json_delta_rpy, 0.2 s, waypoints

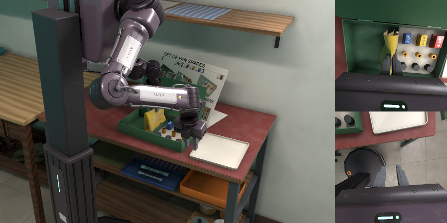R 202 -341 931, 25 5 -97, 20 -98 0, 24. L 367 -5 905, 16 4 -99, 20 -98 -1, 4. Base. Camera -776 -1047 1702, 68 57 -46, 66 -75 3

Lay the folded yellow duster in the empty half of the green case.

{"right": {"position": {"x": -0.3, "y": 0.4, "z": 0.2}}, "left": {"position": {"x": -3.0, "y": 14.3, "z": -19.6}, "rotation": {"roll": 1.0, "pitch": 0.3, "yaw": 0.0}, "grip": 0.05}, "base": {"forward": 0.0, "left": 0.2, "turn_left": 0.0}}
